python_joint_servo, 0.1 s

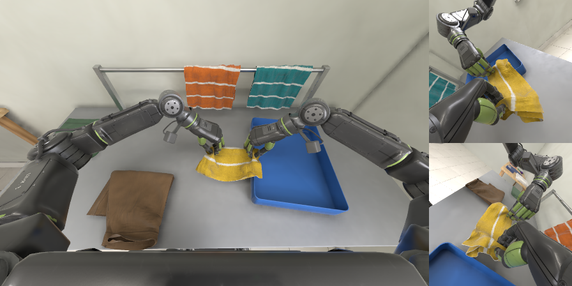R joints 58 57 -59 115 99 -67 -35, 390 -142 169, -2 4 -100, 9 99 4, 0, tips 17 44 122, 21 60 126, 4 57 125, -12 53 122, -28 54 109. L joints 68 33 -70 104 93 -67 -31, 407 17 167, -1 -4 -100, 9 100 -4, 0, tips 17 -45 121, 20 -61 126, 4 -59 125, -12 -54 122, -28 -55 109. Torso joints 430. Base. Head 0 52. Camera 99 7 611, 61 0 -79, 0 -100 1
right.servo_j([1.006, 0.999, -1.035, 2.005, 1.722, -1.169, -0.615])
right.gripper.move(0.000)
right.move_thumb(0.017, 0.044, 0.122)
right.move_index(0.021, 0.060, 0.126)
right.move_middle(0.004, 0.057, 0.125)
right.move_ring(-0.012, 0.053, 0.122)
right.move_little(-0.028, 0.054, 0.109)
left.servo_j([1.178, 0.580, -1.225, 1.823, 1.622, -1.174, -0.539])
left.gripper.move(0.000)
left.move_thumb(0.017, -0.045, 0.121)
left.move_index(0.020, -0.061, 0.126)
left.move_middle(0.004, -0.059, 0.125)
left.move_ring(-0.012, -0.054, 0.122)
left.move_little(-0.028, -0.055, 0.109)
torso.move(0.430)
base.move(0.000, 0.000, 0.000)
head.move(0.001, 0.908)

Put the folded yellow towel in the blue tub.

right.servo_j([1.005, 1.000, -1.035, 2.005, 1.722, -1.168, -0.615])
right.move_thumb(0.018, 0.063, 0.112)
right.move_index(0.020, 0.042, 0.120)
right.move_middle(0.004, 0.050, 0.122)
right.move_ring(-0.012, 0.052, 0.121)
left.servo_j([1.179, 0.580, -1.225, 1.823, 1.622, -1.174, -0.539])
left.move_thumb(0.018, -0.062, 0.113)
left.move_index(0.020, -0.043, 0.119)
left.move_middle(0.004, -0.052, 0.122)
left.move_ring(-0.012, -0.053, 0.122)
left.move_little(-0.028, -0.056, 0.109)
base.move(-0.001, -0.042, 0.001)
